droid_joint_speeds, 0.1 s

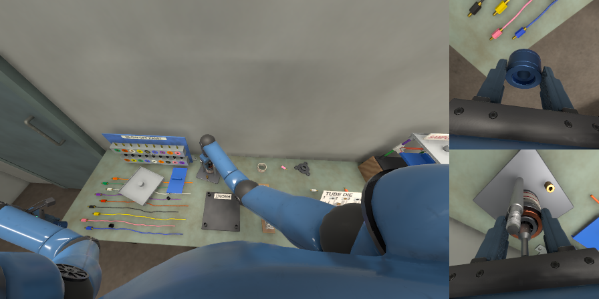R joints -22 31 61 0 -90 -10, 582 -14 106, 2 1 -100, -53 85 0, 48. L joints 60 32 75 0 -106 57, 347 681 188, 0 0 -100, -89 -46 0, 49. Torso joints 785. Base. Camera 102 -13 902, 58 -11 -81, -19 -98 0

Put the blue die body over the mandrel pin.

[0.00, 0.00, 0.00, 0.00, 0.00, 0.00, 0.33, 0.00, 0.00, 0.00, 0.00, 0.00, 0.00, 0.61, 0.000, 0.000, 0.000, 0.00]
